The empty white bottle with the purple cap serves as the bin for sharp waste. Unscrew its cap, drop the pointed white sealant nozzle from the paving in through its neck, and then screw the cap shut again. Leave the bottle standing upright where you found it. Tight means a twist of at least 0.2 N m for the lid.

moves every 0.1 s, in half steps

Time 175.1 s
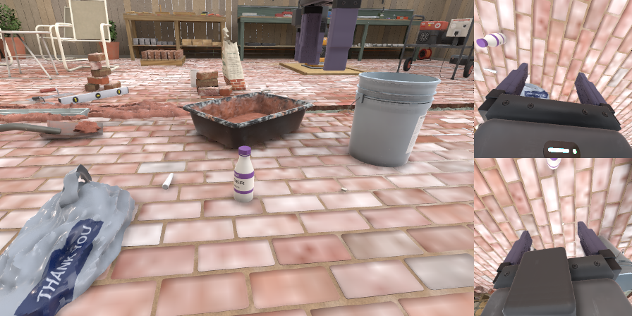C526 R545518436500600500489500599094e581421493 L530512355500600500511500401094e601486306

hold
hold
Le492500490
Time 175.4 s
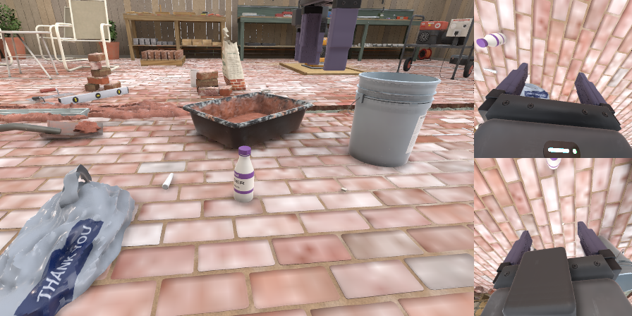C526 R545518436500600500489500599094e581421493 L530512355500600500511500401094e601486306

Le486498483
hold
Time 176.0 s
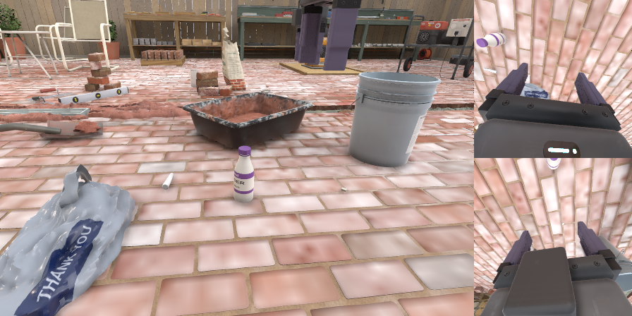C526 R545518436500600500489500599094e581421493 L530512355500600500511500401094e599486304

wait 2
B500499501
B499495505
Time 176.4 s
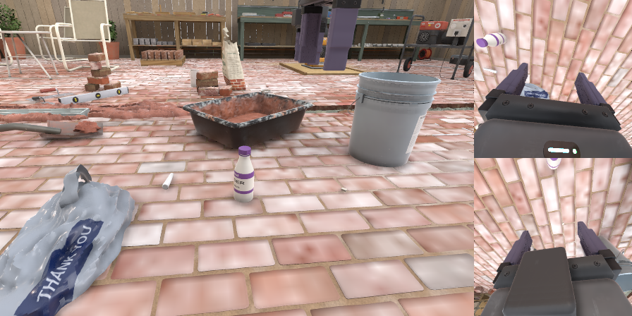C526 R545518436500600500489500599094e581421493 L530512355500600500511500401094e599486304

B499489512
B498482520
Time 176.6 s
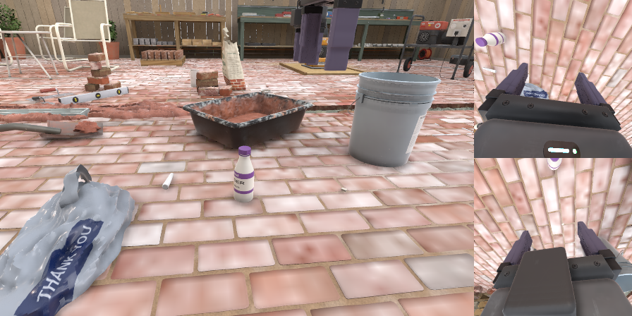C526 R544519436500600500487500599094e579421494 L530512355500600500513500401094e600486306

B498475527
B497468533
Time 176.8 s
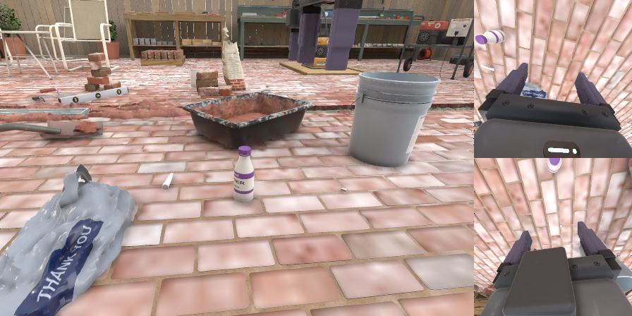C526 R540519438500600500483500599094e573421497 L530512356500600500517500401094e602486310

B497462539
B497457545
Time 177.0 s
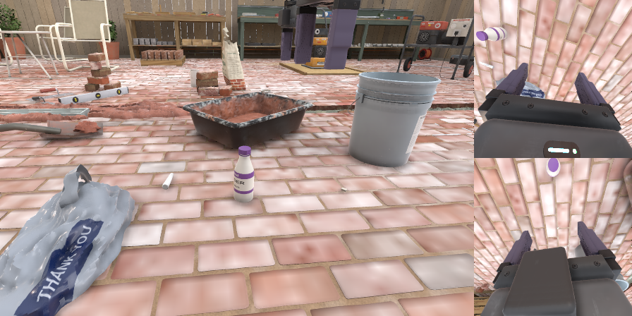C526 R535518441500600500477500597094e564421502 L530512359500600500523500403094e604486317

B497452551
B497447557
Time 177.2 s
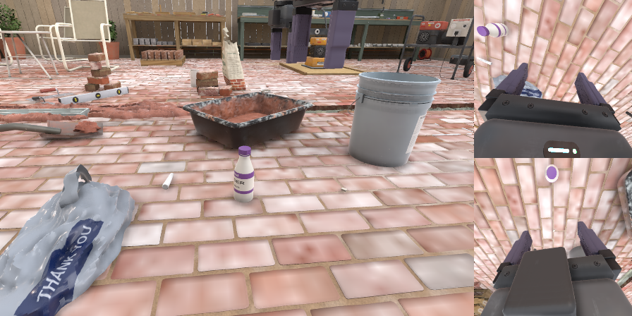C526 R529519444500600500470500595094e553421507 L529512362500600500530500405094e607486326

B497443561
B496439565
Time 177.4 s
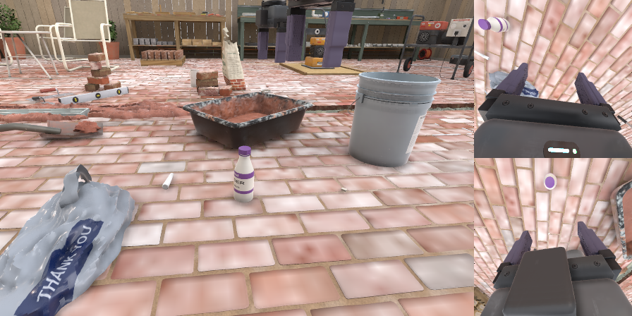C526 R520518447500600500461500592094e538421512 L529512365500600500539500408094e609486336

B496436568
B497434571
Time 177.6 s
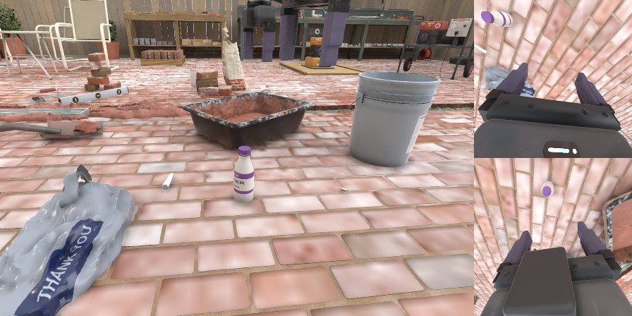C526 R510518450500600500451500587094e521421516 L527512369500600500549500413094e610486349

B497432573
B497430575
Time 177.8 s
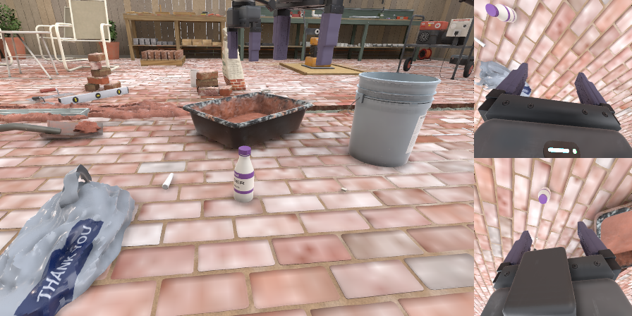C526 R500518451500600500442500581094e503421518 L526512373500600500558500419094e610486362

B497429576
B497429575
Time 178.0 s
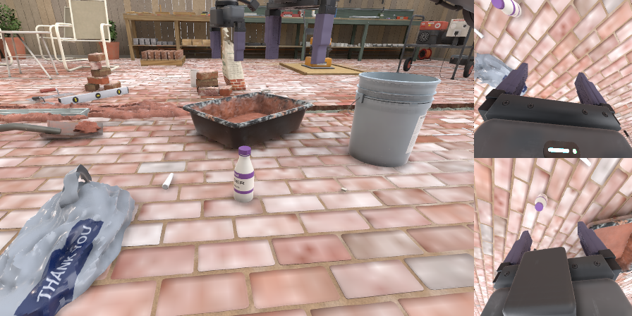C526 R488518451500600500433500574094e483421518 L523512376500600500567500426094e609486376

B497429575
B497431574
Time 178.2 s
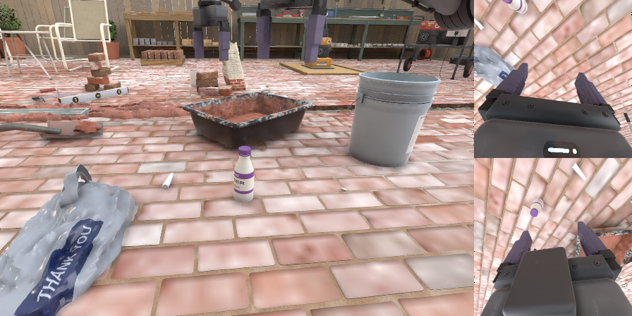C526 R477518450500600500424500565094e464421516 L520512380500600500576500434094e605486389

B496433572
B496435569
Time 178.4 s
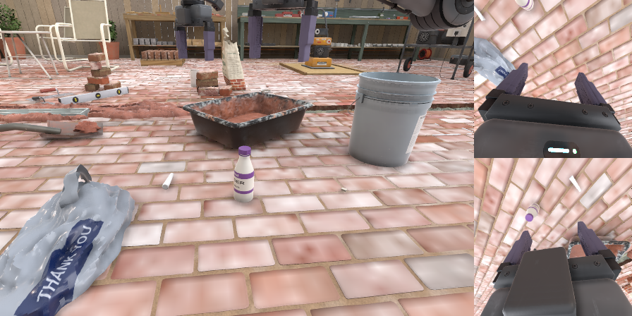C526 R466518447500600500417500556094e446421512 L517512383500600500582500443094e601486402

B497438566
B497442562
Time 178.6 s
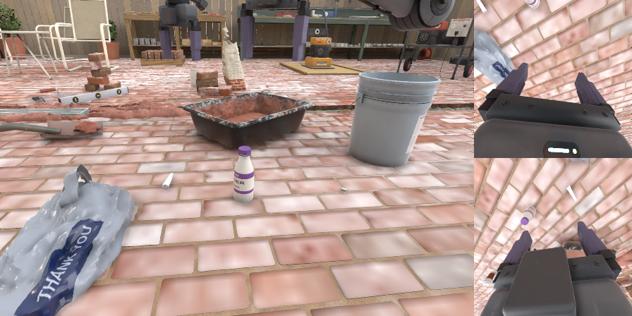C526 R456518444500600500412500548094e430421506 L514512385500600500588500452094e595486413

B497446558
B497450553
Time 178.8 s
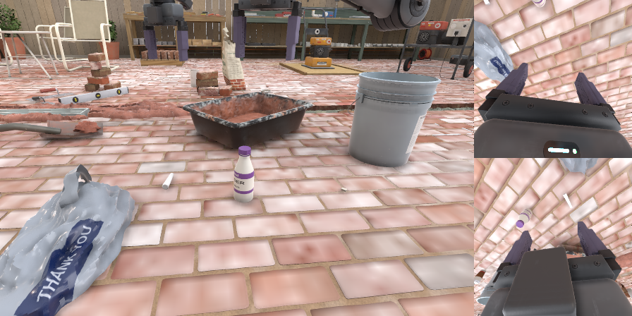C526 R448518440500600500408500539094e417421499 L511512387500600500592500461094e590486422

B497456547
B497462541
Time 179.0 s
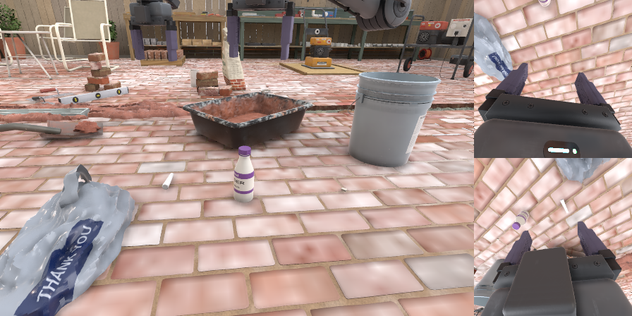C526 R442518437500600500405500532094e406421493 L508512388500600500595500468094e584486429

B497467535
B497473529
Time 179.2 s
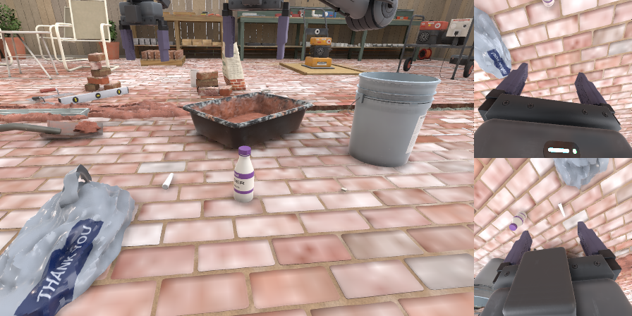C526 R437518434500600500404500527094e398421488 L506512389500600500596500473094e580486434

B498480522
B499486515
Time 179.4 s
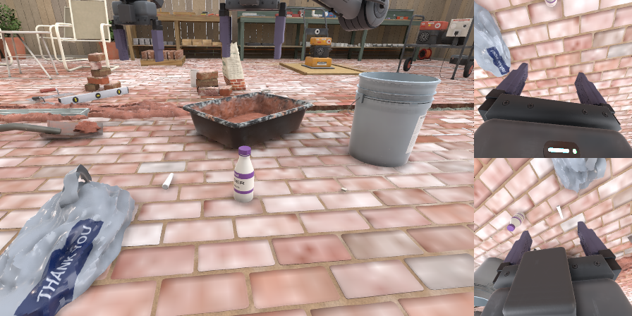C526 R434518432500600500403500523094e394421485 L505512389500600500597500476094e577486437

B499493508
hold
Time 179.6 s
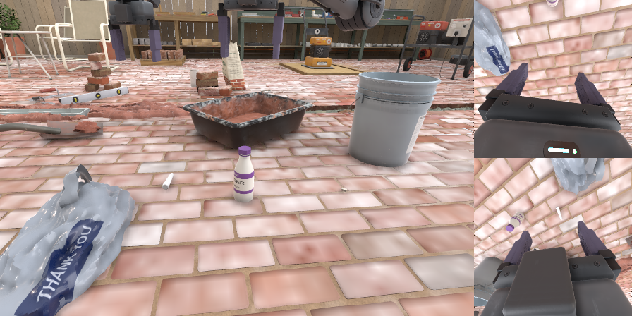C526 R433518430500600500402500522094e392421483 L505512389500600500598500478094e576486438

hold
hold
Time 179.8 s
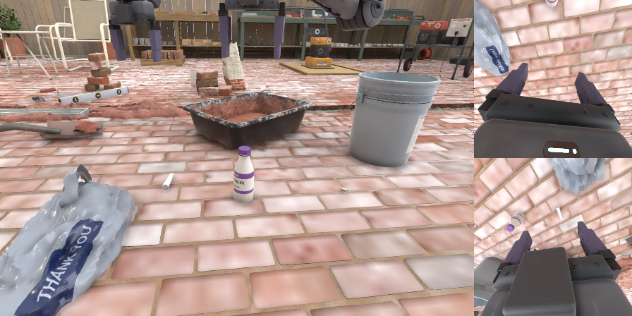C526 R434518431500600500402500522094e392421483 L505512389500600500598500478094e576486438

hold
hold
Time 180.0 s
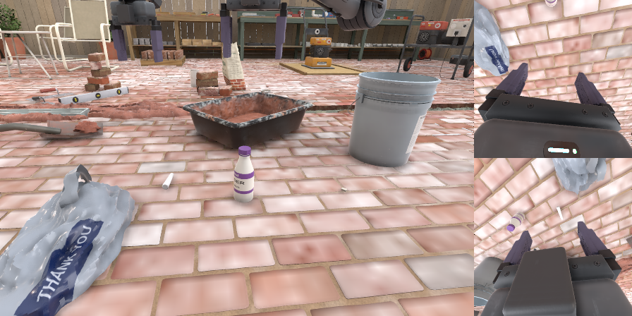C526 R434518431500600500402500522094e392421483 L506512389500600500598500478094e576486438

hold
R500510500e500510500 L500510500e500510500
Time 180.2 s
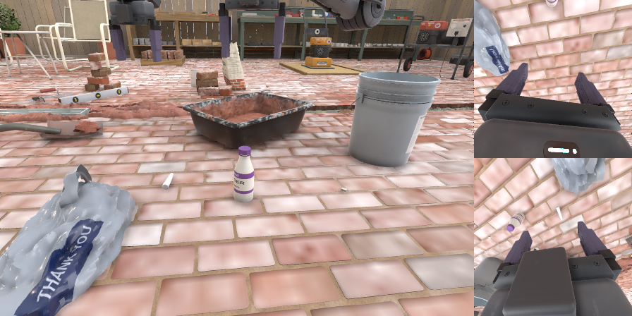C526 R434518431500600500402500522094e392421483 L505512389500600500598500478094e576486438

R502528500e500528500 L502528500e500528500
R502542502e500540500 L502542502e500540500
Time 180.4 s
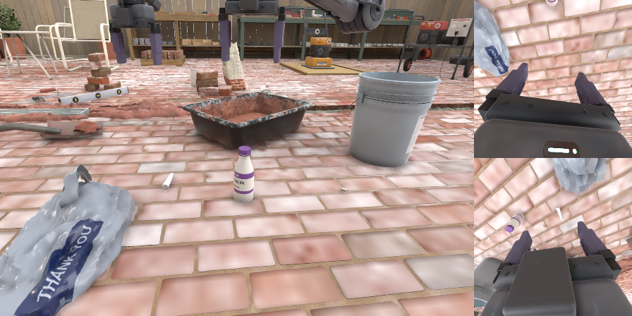C526 R434521430500600500402500522094e392424483 L505515389500600500598500478094e576488438

R500544502e500542500 L500544502e500542500
R500540500e500542500 L500540500e500540500
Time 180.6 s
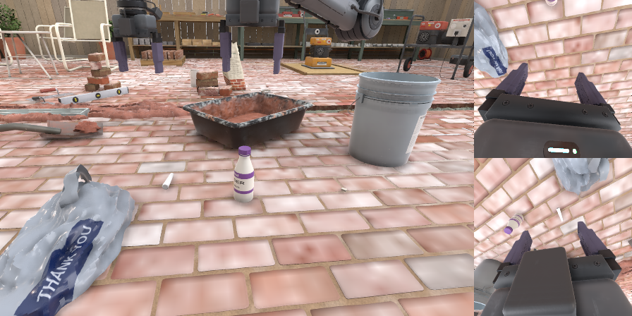C526 R434527431500600500402500522094e392428483 L505520390500600500598500478094e576493438

R500530498e500536500 L500532498e500536498
R500516498 Le500520498
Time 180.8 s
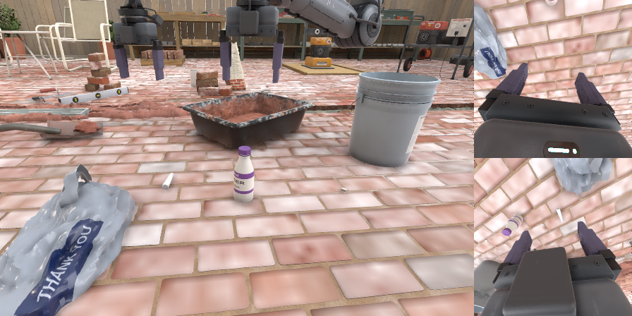C526 R434530431500600500402500522094e392433483 L505524389500600500598500478094e576497438

L500502500
hold
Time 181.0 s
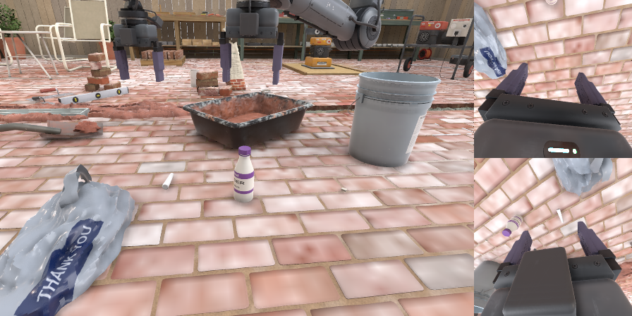C526 R434531430500600500402500522094e392433483 L505524389500600500598500478094e576498438

hold
R500500502
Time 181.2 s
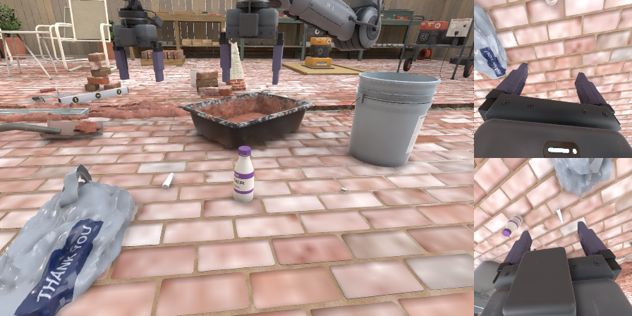C526 R434531430500600500402500522094e392433483 L505525389500600500598500478094e576498438

L500502502500500500470
R507510503496498501500 L501512512500506500500
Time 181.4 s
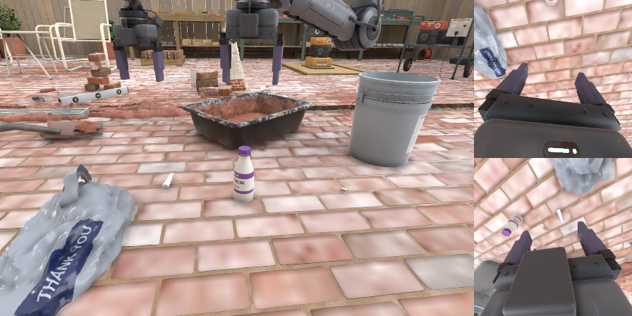C526 R434531430500600499402500522094e392433483 L505525390500600500597500477094e576498438

R516522507492494502500 L500528527500512500500
R530536516486490503500 L501550549500520500500
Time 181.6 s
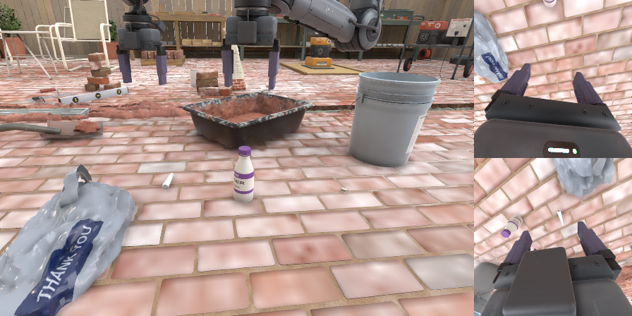C526 R436534431499600496402500519094e392434484 L505529393500600500596500472078e577499440

R541548520482486502500 L501568569500526500500
R544556523480486502500 L501576580500530500500
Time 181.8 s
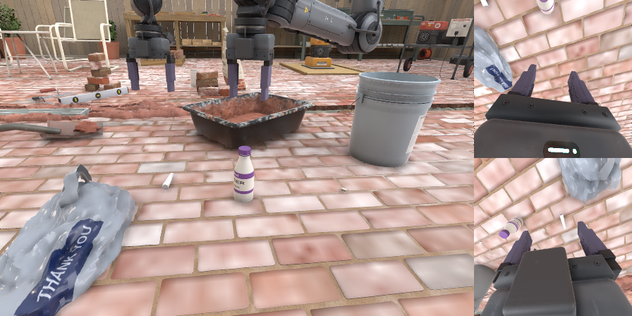C526 R441540433498599489401500514094e392435486 L505537402500600500592500461064e581500445

R546556523478486501500 L501576578500532500500
R546554521476486501500 L500572572500536500500
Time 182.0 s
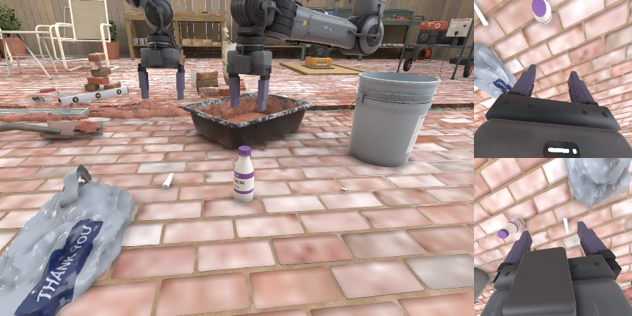C526 R446546436499598480400500508094e393437488 L505546410500600500586499450064e584502450

R543554519476484501500 L501570567500542500500
R543554519478484501500 L501560559500556500500
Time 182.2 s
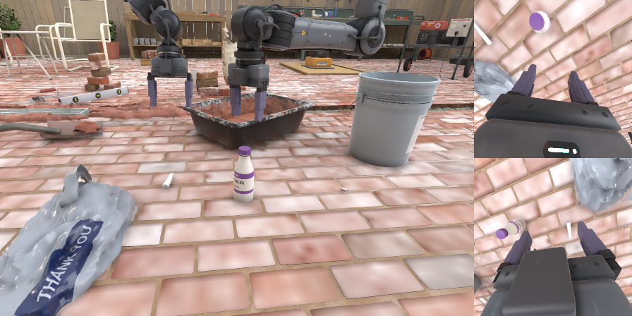C526 R451552438499596472400500502094e394440490 L505553418501600500576499435064e587502453

R545554519477486499500 L502548553500570502500
R545554519477486499500 L500542547502580502500
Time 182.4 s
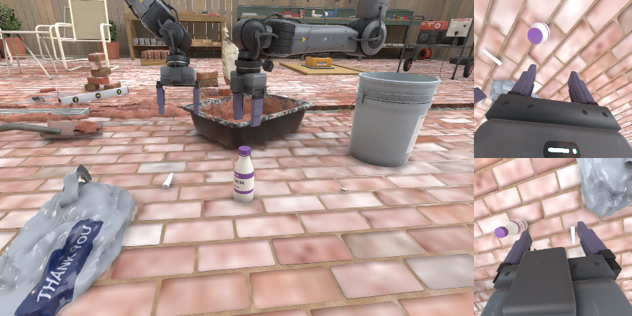C526 R456558440502593465400500497094e395445492 L506558423500600500554500416064e590503456

R546554521475484499500 L500542545500584500500
R546554521475484497500e530566497 L499540543500584500500
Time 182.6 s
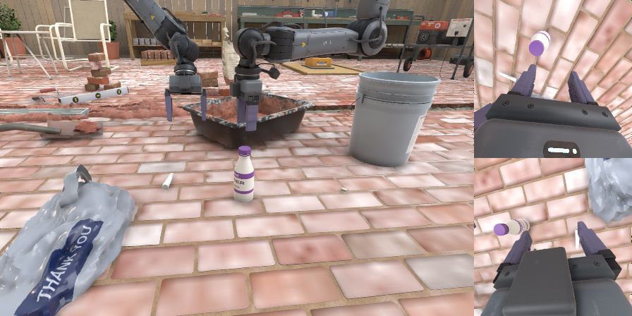C526 R461564443504590457400500491094e398452492 L506563428500600500524500403064e591503457

R545554519477486497500 L501540543500582500500
R547552518477486497500 L500536539500582500500
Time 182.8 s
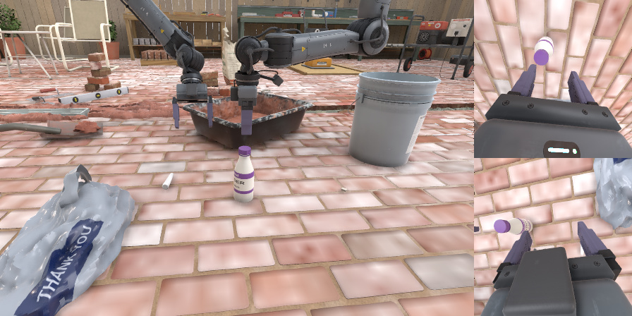C526 R466570445508586449401500486094e402459492 L506567433500600500492500400064e592502457

R548552522477484497500 L499530533500584500500
R548552522477484497500 L499522523500584500500
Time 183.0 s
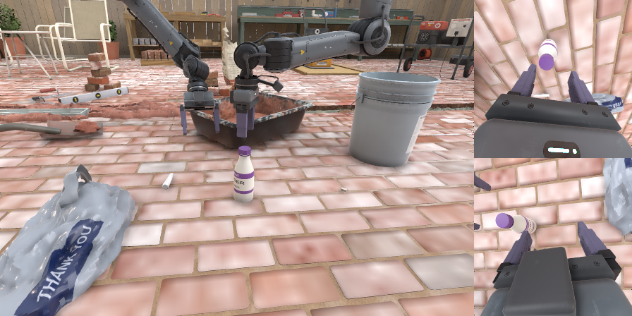C526 R471576447512581443402500479094e406466492 L506570437500600499460499408064e592502455

R548554520479486497500 L501514514502582500500
R548554520480486494500 L499508506502582500500
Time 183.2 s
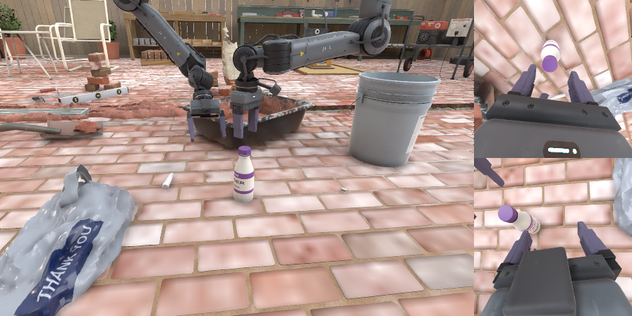C526 R477582450517576437403500474094e412473493 L506572438500600500433500426064e591502453

R548552522480484492500 L498508502500582500500
R546552523480484492500e561556505 L499506504500584500500
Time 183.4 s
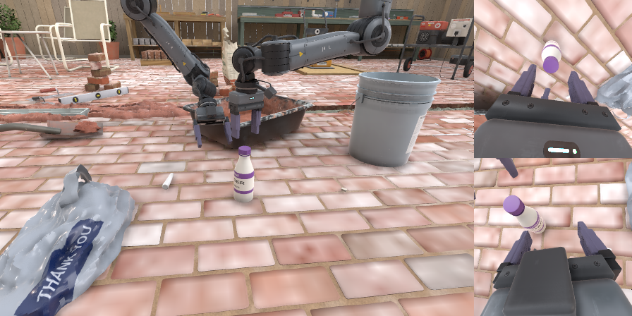C526 R482588452523570432405500468094e418480494 L506572438500600500413500451064e590502451

R546552523480486494500e569556507 L499506506500584500500
R548552524480486492500e577556516 L499508506500582500500
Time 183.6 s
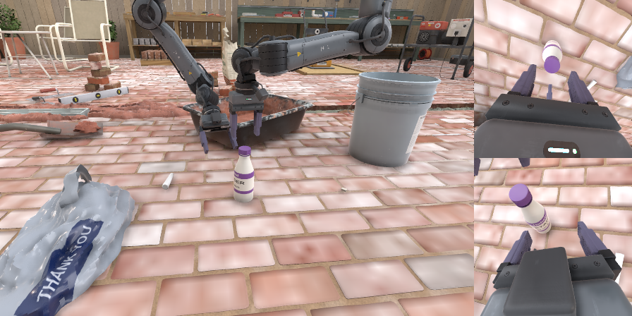C526 R487594455529564429407500463094e426486495 L505573439500600499402500481064e589502448

R548552524480486492500e588552519 L501508504502582500500
R543548517482488492500 L501508504502576500500
